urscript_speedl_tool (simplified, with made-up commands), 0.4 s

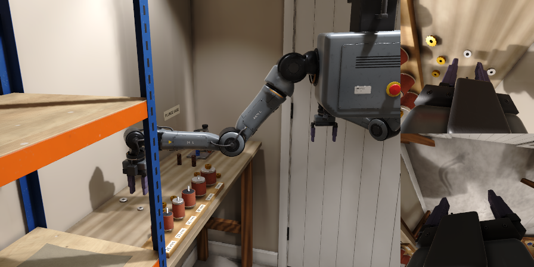R 603 562 1785, 0 100 0, 100 0 -10, 94. L -256 586 1291, 0 100 0, -96 0 28, 42. Base. Camera 668, -1 27 96, 100 4 0

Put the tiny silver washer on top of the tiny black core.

right: speedl(in_tool([0.000, 0.000, 0.000, 0.00, 0.00, 0.00]), a=5)
right: rq_move(0)
left: speedl(in_tool([0.000, 0.001, 0.015, 0.00, 0.00, 0.00]), a=5)
left: rq_move(140)
set_base([0.000, 0.000, 0.000])
